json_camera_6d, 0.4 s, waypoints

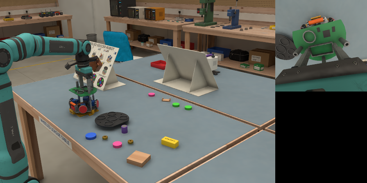R -286 -23 1656, 4 94 35, -62 -25 74, 75. Base. Camera 670, -4 -94 -34
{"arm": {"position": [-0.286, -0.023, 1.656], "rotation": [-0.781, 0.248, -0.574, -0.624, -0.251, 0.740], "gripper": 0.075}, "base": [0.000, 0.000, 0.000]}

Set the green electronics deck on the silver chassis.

{"arm": {"position": [-0.286, -0.011, 1.659], "rotation": [-0.782, 0.245, -0.573, -0.622, -0.252, 0.741], "gripper": 0.065}, "base": [0.000, 0.000, 0.000]}
